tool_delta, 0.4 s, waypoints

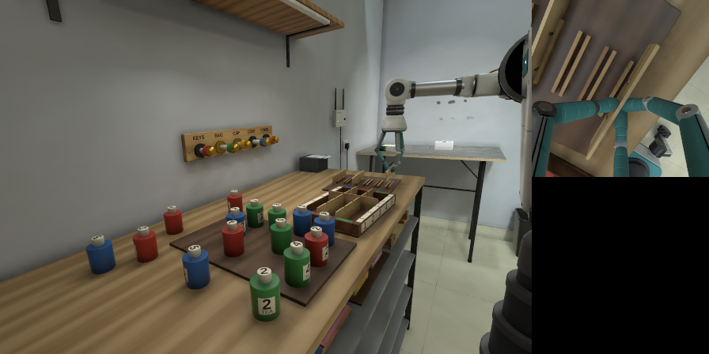R 470 226 984, 0 100 0, 82 0 -57, 0, tips 0 -8 198, 4 3 198, -3 3 199. Base. Camera 303, -1 23 97, 100 5 0

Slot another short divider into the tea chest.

R482496482501499497528t500521492i474485487m524485486
